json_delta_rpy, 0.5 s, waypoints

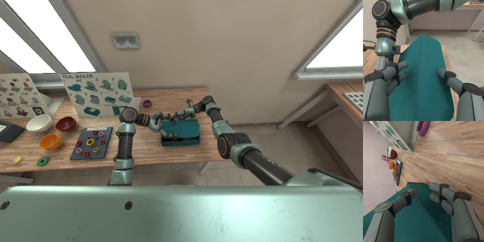R 574 40 75, -5 85 -53, 37 -47 -80, 25, tips 0 -22 146, 12 20 147, -12 20 146. L 441 37 175, 8 -83 -56, -100 -6 -5, 60, tips 0 39 146, 12 -38 147, -12 -38 147. Base. Head 0 57. Camera 123 0 738, 54 0 -84, 0 -100 0

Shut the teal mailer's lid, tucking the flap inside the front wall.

{"right": {"position": {"x": -0.9, "y": -0.5, "z": -0.2}, "grip": 0.20, "thumb": {"thumb_x": 0.0, "thumb_y": -0.5, "thumb_z": -0.1}, "index": {"index_x": 0.0, "index_y": 0.9, "index_z": 0.2}, "middle": {"middle_x": 0.0, "middle_y": 0.6, "middle_z": -0.1}}, "left": {"position": {"x": 1.9, "y": -1.3, "z": -3.7}, "rotation": {"roll": 0.0, "pitch": -1.0, "yaw": 0.0}, "thumb": {"thumb_x": 0.0, "thumb_y": -0.3, "thumb_z": 0.1}, "index": {"index_x": 0.0, "index_y": -0.1, "index_z": -0.1}, "middle": {"middle_x": 0.0, "middle_y": -0.1, "middle_z": -0.1}}, "base": {"forward": -0.1, "left": 0.1, "turn_left": 0.0}}
